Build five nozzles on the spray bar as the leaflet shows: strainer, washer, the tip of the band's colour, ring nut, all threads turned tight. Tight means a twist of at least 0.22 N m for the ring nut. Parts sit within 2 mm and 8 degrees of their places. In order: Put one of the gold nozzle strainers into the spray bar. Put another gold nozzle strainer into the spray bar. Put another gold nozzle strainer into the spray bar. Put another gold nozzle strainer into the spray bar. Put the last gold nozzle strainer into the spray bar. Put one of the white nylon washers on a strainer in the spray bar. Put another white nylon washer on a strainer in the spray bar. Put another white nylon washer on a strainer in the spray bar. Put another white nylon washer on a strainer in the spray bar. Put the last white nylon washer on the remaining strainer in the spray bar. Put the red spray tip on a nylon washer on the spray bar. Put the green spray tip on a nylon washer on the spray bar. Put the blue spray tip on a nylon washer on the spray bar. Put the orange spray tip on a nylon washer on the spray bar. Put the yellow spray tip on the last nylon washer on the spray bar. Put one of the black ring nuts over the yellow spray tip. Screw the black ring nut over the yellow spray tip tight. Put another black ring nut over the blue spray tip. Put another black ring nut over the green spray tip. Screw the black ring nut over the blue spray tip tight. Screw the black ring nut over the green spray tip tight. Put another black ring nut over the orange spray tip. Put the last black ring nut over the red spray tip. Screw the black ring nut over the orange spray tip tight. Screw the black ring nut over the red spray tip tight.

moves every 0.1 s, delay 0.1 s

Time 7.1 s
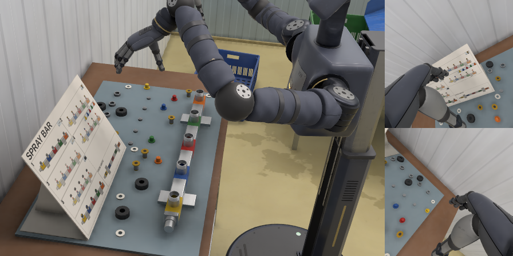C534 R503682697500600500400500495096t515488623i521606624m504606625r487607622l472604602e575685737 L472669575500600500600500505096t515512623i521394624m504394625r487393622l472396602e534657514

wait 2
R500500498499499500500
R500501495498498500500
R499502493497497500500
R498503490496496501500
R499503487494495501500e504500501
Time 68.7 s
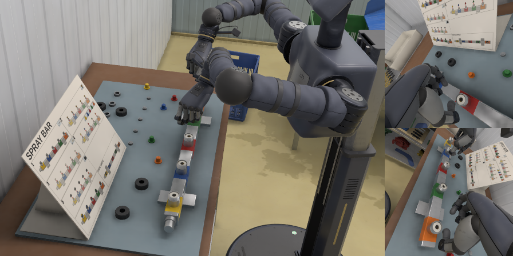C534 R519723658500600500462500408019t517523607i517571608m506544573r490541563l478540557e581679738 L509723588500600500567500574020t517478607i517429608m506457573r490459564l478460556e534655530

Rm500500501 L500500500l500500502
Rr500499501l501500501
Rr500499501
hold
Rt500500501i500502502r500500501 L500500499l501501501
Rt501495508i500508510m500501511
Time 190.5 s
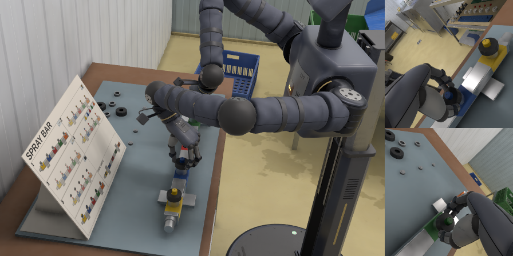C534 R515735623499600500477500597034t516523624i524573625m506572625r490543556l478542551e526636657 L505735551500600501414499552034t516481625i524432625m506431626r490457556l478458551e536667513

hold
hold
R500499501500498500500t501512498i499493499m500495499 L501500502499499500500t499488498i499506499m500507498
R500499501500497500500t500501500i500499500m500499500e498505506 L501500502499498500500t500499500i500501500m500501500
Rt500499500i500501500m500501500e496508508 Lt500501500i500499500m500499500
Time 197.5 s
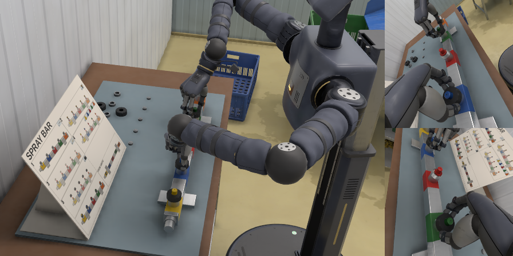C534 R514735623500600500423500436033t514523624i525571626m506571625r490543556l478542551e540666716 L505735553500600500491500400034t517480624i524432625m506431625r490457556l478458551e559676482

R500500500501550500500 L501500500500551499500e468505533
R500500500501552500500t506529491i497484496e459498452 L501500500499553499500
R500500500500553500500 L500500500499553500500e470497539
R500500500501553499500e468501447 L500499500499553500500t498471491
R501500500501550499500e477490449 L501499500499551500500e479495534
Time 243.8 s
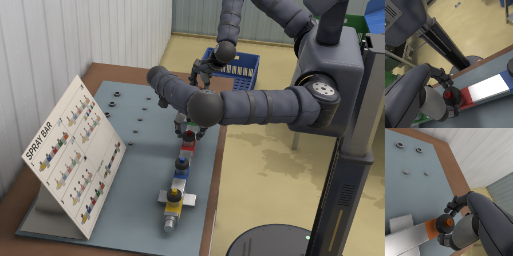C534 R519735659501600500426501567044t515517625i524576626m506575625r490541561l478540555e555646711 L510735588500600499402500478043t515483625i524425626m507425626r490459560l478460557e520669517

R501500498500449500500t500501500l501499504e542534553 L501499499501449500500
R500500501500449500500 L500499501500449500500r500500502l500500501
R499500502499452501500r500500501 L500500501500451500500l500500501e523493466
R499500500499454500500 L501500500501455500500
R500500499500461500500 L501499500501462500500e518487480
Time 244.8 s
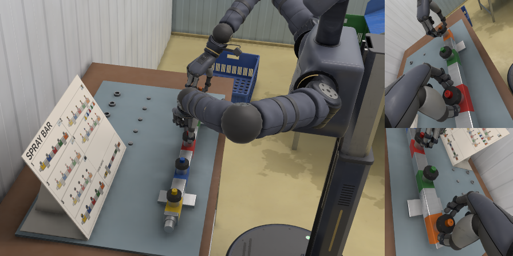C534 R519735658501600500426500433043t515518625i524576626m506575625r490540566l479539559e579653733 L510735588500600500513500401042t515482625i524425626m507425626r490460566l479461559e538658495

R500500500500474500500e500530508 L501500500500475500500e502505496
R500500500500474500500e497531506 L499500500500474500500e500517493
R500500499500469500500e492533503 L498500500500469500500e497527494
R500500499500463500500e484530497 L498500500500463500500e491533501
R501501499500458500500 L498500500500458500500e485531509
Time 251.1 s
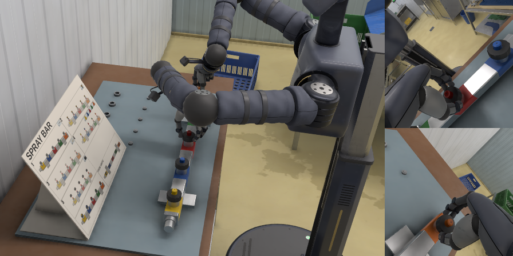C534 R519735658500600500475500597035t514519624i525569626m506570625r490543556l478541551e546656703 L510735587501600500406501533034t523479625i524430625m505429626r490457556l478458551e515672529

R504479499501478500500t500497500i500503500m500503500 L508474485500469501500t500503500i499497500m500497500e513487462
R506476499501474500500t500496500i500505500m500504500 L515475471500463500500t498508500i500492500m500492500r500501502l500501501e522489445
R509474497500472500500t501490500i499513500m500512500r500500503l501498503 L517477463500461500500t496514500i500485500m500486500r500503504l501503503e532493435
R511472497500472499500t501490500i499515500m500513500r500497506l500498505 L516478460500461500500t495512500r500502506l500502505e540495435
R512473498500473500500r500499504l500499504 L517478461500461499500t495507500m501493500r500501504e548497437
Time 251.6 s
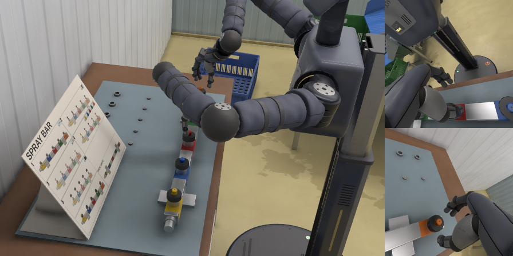C534 R522722658500600500430500572058t514510624i524582626m506582625r490542559l478540553e557647714 L517721572499600500407499463061t519491625i524415625m506415626r490460560l479461554e531667499

R511477499500473500500r500498504l500500505 L517480465500462499500l500500502e551501445
R509482499500476500500i500501499r500498503l501500504 L513484472500466500500r500500502l501500502
R506488500500481500500r500498503 L509488479500472500500
R502494500500489500500r500500502 L504494489500484499500r500500502
Rl500500501 Lr500500502l500500502
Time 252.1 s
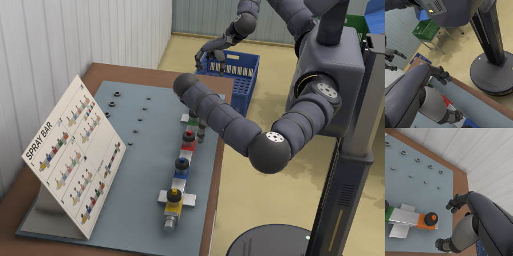C534 R527713657499600500409499541065t515506624i524587625m506586625r490539564l479539559e569646723 L524713559499600500441500420065t516494625i524413625m506413626r490460564l479461558e553669480

Rt500501500r500501502 Lr500500502
hold
R501500500500500500500
L501500499
hold
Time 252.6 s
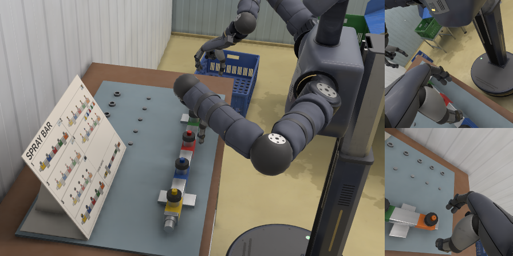C534 R526713657500600500408500540065t515507624i524587625m506586625r490540566l478539560e570646724 L524713559500600500441500419065t516494625i524413625m506413626r490460566l479461559e554669480

hold
hold
hold
hold
hold
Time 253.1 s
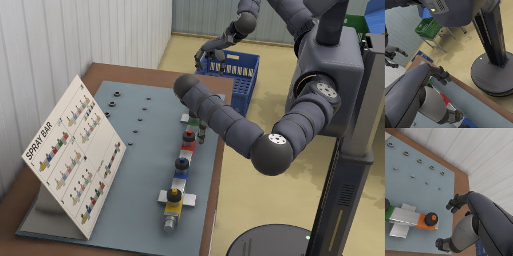C534 R526713657500600500408500540065t515507624i524587625m506586625r490540566l478539560e570646724 L524713559500600500441500419065t516494625i524413625m506413626r490460566l479461559e554669479

hold
hold
hold
hold
hold
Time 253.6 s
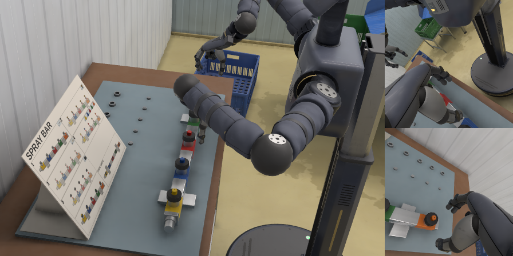C534 R526713657500600500408500540065t515507624i524587625m506586625r490540566l478539560e570646724 L524713559500600500441500419065t516494625i524413625m506413626r490460566l479461559e554669480

done
